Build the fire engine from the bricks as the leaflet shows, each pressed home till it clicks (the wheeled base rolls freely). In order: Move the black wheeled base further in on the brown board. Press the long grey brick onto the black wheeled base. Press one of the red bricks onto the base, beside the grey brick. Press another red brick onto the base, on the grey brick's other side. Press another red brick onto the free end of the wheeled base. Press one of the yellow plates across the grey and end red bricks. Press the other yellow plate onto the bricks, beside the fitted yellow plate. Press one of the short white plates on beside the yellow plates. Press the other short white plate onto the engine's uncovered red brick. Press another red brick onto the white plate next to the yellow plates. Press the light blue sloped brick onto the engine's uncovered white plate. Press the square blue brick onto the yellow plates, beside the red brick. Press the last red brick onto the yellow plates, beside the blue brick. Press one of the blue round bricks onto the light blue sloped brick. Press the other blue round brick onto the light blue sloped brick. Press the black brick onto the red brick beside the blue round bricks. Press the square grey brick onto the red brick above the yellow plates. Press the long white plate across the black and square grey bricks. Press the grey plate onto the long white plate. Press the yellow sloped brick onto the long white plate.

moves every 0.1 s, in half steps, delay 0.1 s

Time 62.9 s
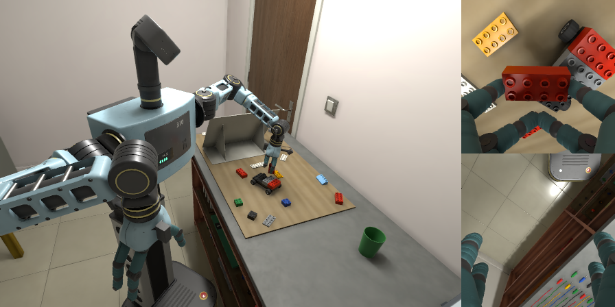C533 R469613328500600500550500586112t519434631i519566631m481566631r481434631e396580317 L555685515487599503482500402056t518534630i519462631m481495625r481505625e502596547

L462510482500584500500
L475508488500554500500
L486504493499528502500
hold
hold
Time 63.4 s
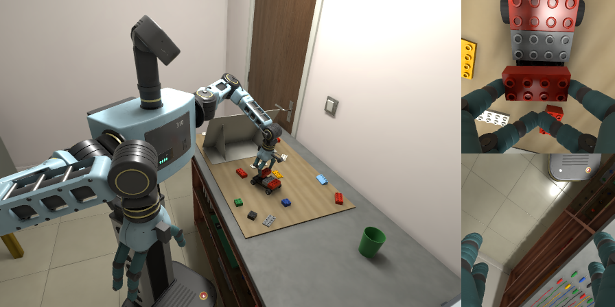C533 R469613328500600500550500586112t519434631i519566631m481566631r481434631e396580317 L547686511491599510429500430056t518534630i519462631m481495625r481505625e500596548

hold
L499500502500500500500
hold
L497500501
L496510500501500498500
L495520497502500496500
L495528497
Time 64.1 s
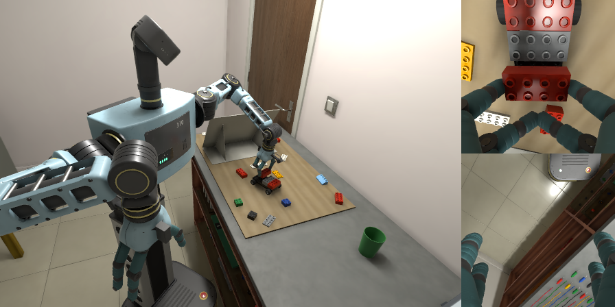C533 R469613328500600500550500586112t519434631i519566631m481566631r481434631e396580317 L547687511490599510428500431056t518534630i519462631m481495625r481505625e500595548

L496530498
L498524499
L498516499
L498510499
L498506499
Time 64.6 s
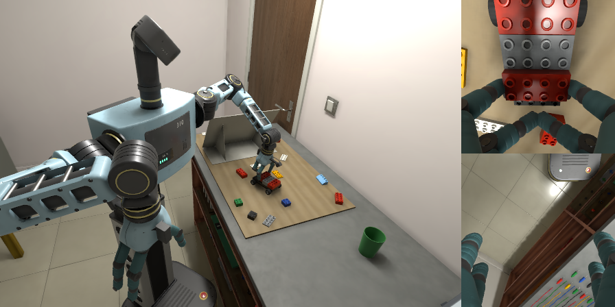C533 R469613328500600500550500586112t519434631i519566631m481566631r481434631e396580317 L547692510492599511428501431056t518534630i519462631m481495625r481505625e503596547

L498510499
L499516502
L499522502
L498528504
L500526504500500500500
